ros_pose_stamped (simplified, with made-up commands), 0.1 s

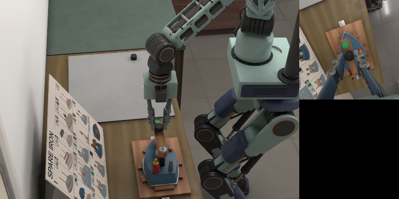R 377 358 946, 0 1 -100, -100 -6 0, 25. Base. Camera 420 1418 1988, -1 -75 -66, -100 1 1
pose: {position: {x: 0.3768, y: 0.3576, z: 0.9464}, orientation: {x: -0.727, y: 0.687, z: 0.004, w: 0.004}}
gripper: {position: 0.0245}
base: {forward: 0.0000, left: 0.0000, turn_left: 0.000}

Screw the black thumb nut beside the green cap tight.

pose: {position: {x: 0.3767, y: 0.3575, z: 0.9465}, orientation: {x: -0.550, y: 0.835, z: 0.004, w: -0.002}}
gripper: {position: 0.0158}
base: {forward: -0.0001, left: 0.0000, turn_left: 0.000}
